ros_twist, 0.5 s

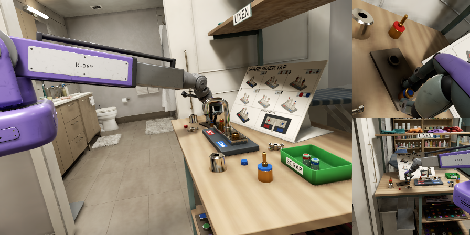R 784 142 38, 0 0 -100, 92 38 0, 18, tips 15 31 122, 24 63 123, 6 65 123, -8 32 78, -18 32 70. Base. Camera 180 -666 304, 45 87 -22, 87 -48 -13

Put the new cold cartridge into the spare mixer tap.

twist: {linear: {x: 0.000, y: 0.000, z: 0.000}, angular: {x: 0.00, y: 0.00, z: 0.00}}
gripper: {position: 0.012}
thumb: {thumb_x: 0.000, thumb_y: 0.005, thumb_z: -0.001}
index: {index_x: 0.000, index_y: 0.005, index_z: 0.002}
middle: {middle_x: 0.000, middle_y: -0.005, middle_z: 0.000}
ring: {ring_x: 0.000, ring_y: 0.000, ring_z: 0.000}
little: {little_x: 0.000, little_y: 0.000, little_z: 0.000}
cmd_vel: {linear: {x: 0.000, y: 0.000}, angular: {z: 0.000}}
